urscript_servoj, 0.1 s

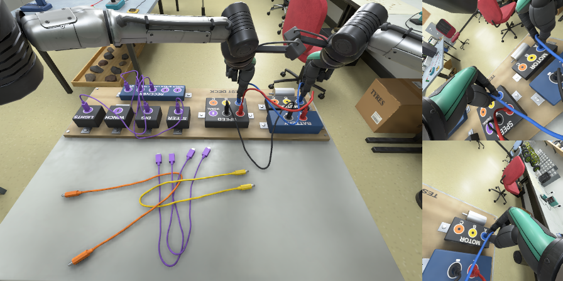R joints 89 55 -76 98 53 -76 59, 617 -265 79, 0 -1 -100, 97 -25 1, 0, tips 15 37 125, 17 52 126, 7 44 68, -10 40 60, -21 39 54. L joints 111 9 -104 78 70 -60 63, 604 -87 79, 1 1 -100, -97 26 0, 0, tips 10 -40 124, 18 -45 123, 6 -43 67, -10 -40 59, -21 -40 54. Torso joints 199. Base. Head 0 40. Camera 160 0 401, 64 0 -77, 0 -100 0
servoj([1.5529, 0.9680, -1.3207, 1.7118, 0.9175, -1.3188, 1.0215]) # right
rq_move(255) # right
set_thumb([0.015, 0.037, 0.125]) # right
set_index([0.017, 0.052, 0.126]) # right
set_middle([0.007, 0.044, 0.068]) # right
set_ring([-0.010, 0.040, 0.060]) # right
set_little([-0.021, 0.039, 0.054]) # right
servoj([1.9414, 0.1565, -1.8147, 1.3565, 1.2224, -1.0533, 1.0925]) # left
rq_move(255) # left
set_thumb([0.010, -0.040, 0.124]) # left
set_index([0.018, -0.045, 0.123]) # left
set_middle([0.006, -0.043, 0.067]) # left
set_ring([-0.010, -0.040, 0.059]) # left
set_little([-0.021, -0.040, 0.054]) # left
set_torso([0.199])
set_base([0.000, 0.000, 0.0000])
set_head([0.0005, 0.6966])

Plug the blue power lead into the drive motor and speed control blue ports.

servoj([1.5479, 0.9663, -1.3248, 1.7062, 0.9174, -1.3153, 1.0205]) # right
set_thumb([0.018, 0.059, 0.116]) # right
set_index([0.020, 0.031, 0.117]) # right
set_middle([0.007, 0.044, 0.065]) # right
set_ring([-0.010, 0.041, 0.057]) # right
set_little([-0.021, 0.039, 0.053]) # right
servoj([1.9430, 0.1544, -1.8113, 1.3502, 1.2268, -1.0582, 1.0859]) # left
set_thumb([0.016, -0.047, 0.121]) # left
set_index([0.018, -0.044, 0.122]) # left
set_middle([0.006, -0.043, 0.070]) # left
set_ring([-0.010, -0.040, 0.061]) # left
set_little([-0.020, -0.039, 0.055]) # left
set_head([0.0031, 0.6955])
